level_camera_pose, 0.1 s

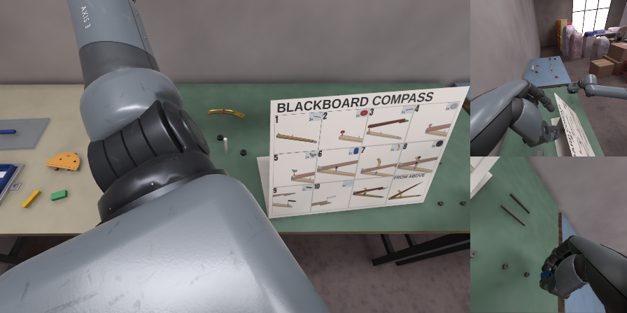R 659 483 216, 37 92 -12, 36 -2 93, 7, tips 17 34 123, 25 59 125, 6 56 124, -13 42 57. L 223 101 402, 13 87 -48, -97 0 -25, 15, tips 17 -24 124, 25 -68 125, 6 -44 75, -13 -40 67. Base. Head 60 56. Camera 561, 0 83 56, 100 0 0
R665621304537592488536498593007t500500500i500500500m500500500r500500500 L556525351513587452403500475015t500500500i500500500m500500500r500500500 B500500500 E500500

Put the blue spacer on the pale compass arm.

R659613298536592488536498593000t501508498i500495499m500496498r500501499 L556525350513587452403500475015m500500499
